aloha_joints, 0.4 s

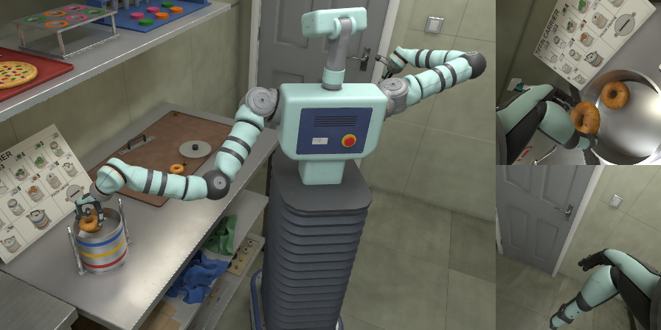R joints 103 103 -105 123 -133 63 -98, 455 -384 1169, 22 27 -94, 77 -63 0, 81, tips 13 -10 103, 18 89 104, 3 90 105. L joints -48 29 96 76 75 -85 -1, -259 754 1043, -19 6 -98, -28 -96 0, 34, tips 13 -8 104, 13 -72 105, 5 -37 53. Torso joints 360. Base. Camera -1177 402 1884, 81 -10 -57, -9 -99 4
[-0.838, 0.511, 1.678, 1.327, 1.317, -1.491, -0.011, 0.42, 0.013, -0.008, 0.104, 0.013, -0.072, 0.105, 0.005, -0.037, 0.053, 1.795, 1.793, -1.835, 2.141, -2.328, 1.098, -1.711, 1.00, 0.013, -0.010, 0.103, 0.018, 0.089, 0.104, 0.003, 0.090, 0.105, 0.360, 0.000, 0.000, 0.000]

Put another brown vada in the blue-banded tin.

[-0.837, 0.505, 1.679, 1.315, 1.311, -1.475, -0.032, 0.23, 0.014, -0.018, 0.104, 0.014, -0.063, 0.105, 0.005, -0.037, 0.053, 1.795, 1.793, -1.835, 2.141, -2.328, 1.098, -1.711, 1.00, 0.013, -0.010, 0.103, 0.018, 0.089, 0.104, 0.003, 0.090, 0.105, 0.360, 0.000, 0.000, 0.000]
